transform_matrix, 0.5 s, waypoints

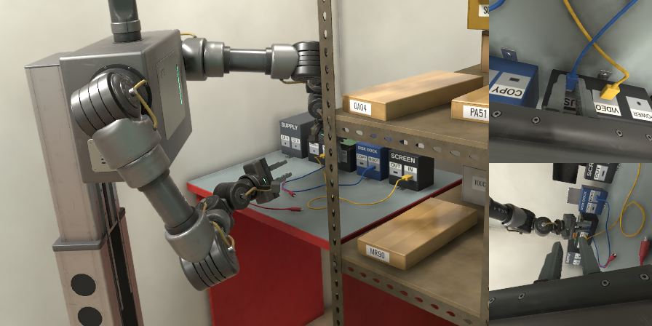R 361 234 141, 61 79 2, 31 -21 -93, 26. L 518 562 55, 24 24 -94, -70 72 0, 16. Base. Camera 449 -1301 698, -12 94 -32, 99 10 -9
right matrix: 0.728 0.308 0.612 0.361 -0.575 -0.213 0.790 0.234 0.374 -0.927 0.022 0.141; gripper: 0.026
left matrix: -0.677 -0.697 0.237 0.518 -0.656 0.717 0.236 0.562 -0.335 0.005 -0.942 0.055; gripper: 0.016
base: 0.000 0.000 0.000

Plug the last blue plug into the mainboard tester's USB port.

right matrix: 0.729 0.297 0.616 0.361 -0.579 -0.213 0.787 0.235 0.365 -0.931 0.017 0.141
left matrix: -0.669 -0.705 0.235 0.526 -0.663 0.710 0.240 0.569 -0.336 0.004 -0.942 0.055; gripper: 0.000
base: 0.000 0.000 -0.001
